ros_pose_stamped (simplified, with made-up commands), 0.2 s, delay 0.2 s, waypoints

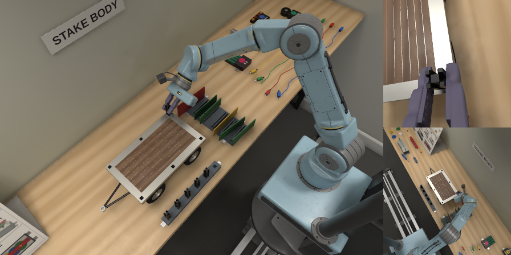R 582 269 985, 1 81 -59, 100 -1 0, 14. Base. Camera 146 596 1740, 36 -37 -86, -74 -67 -2
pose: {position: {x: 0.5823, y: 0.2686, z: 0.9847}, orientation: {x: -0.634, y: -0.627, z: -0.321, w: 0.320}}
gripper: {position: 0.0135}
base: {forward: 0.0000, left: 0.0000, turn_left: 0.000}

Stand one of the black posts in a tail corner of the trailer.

pose: {position: {x: 0.5823, y: 0.2693, z: 0.9841}, orientation: {x: -0.634, y: -0.630, z: -0.314, w: 0.321}}
gripper: {position: 0.0257}
base: {forward: 0.0000, left: 0.0011, turn_left: 0.000}
